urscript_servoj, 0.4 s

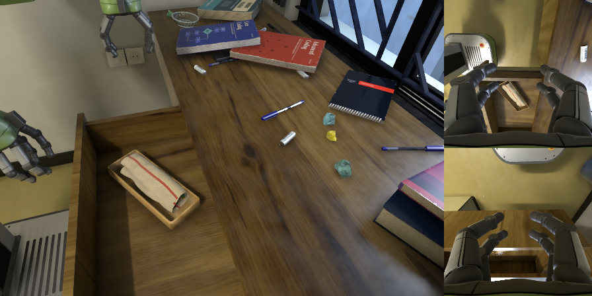R joints -54 -32 -1 129 133 105 110, 248 -71 776, 29 0 -96, -1 100 -1, 43, tips 18 -31 146, 18 28 146, -18 27 146, -18 -27 147. L joints -5 -10 62 62 62 -150 -113, 497 162 916, 0 0 -100, 100 0 0, 72, tips 18 44 147, 18 -44 147, -18 -44 147, -18 44 147. Torso joints 735. Base. Camera 508 -619 1256, 22 69 -69, 95 -30 0
servoj([-0.9418, -0.5555, -0.0116, 2.2557, 2.3204, 1.8325, 1.9213]) # right
rq_move(169) # right
set_thumb([0.018, -0.031, 0.146]) # right
set_index([0.018, 0.028, 0.146]) # right
set_middle([-0.018, 0.027, 0.146]) # right
set_ring([-0.018, -0.027, 0.147]) # right
servoj([-0.0818, -0.1763, 1.0744, 1.0848, 1.0833, -2.6209, -1.9808]) # left
rq_move(109) # left
set_thumb([0.018, 0.044, 0.147]) # left
set_index([0.018, -0.044, 0.147]) # left
set_middle([-0.018, -0.044, 0.147]) # left
set_ring([-0.018, 0.044, 0.147]) # left
set_torso([0.735])
set_base([0.000, 0.000, 0.0000])

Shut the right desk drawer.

servoj([-0.9141, -0.4865, -0.0909, 2.0730, 2.4039, 1.5314, 2.0864]) # right
rq_move(167) # right
set_thumb([0.018, -0.030, 0.146]) # right
set_index([0.018, 0.030, 0.146]) # right
set_middle([-0.018, 0.030, 0.146]) # right
set_ring([-0.018, -0.030, 0.147]) # right
servoj([-0.0821, -0.1781, 1.0753, 1.0864, 1.0833, -2.6210, -1.9804]) # left
rq_move(110) # left
